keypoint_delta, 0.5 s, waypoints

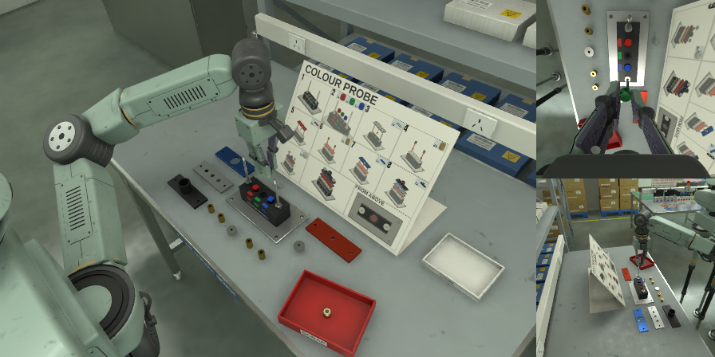R -74 629 647, 0 100 0, 75 0 66, 15. Base. Camera 820, -8 72 69, 99 11 0

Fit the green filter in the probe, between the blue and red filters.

R475567536502501503495501497 B500500500
